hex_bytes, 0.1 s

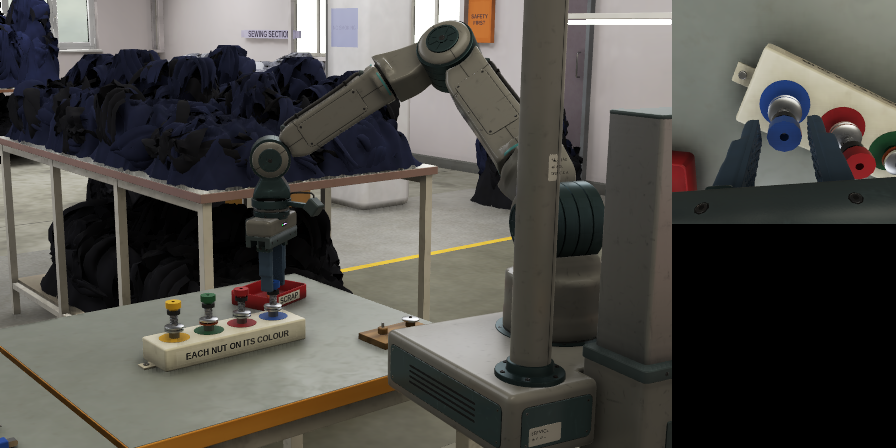R -112 449 1637, 1 100 1, -39 1 -92, 36. Base. Camera 1373, 0 21 98, 100 0 0

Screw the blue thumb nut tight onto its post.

8047FC800800800800ACE800800800
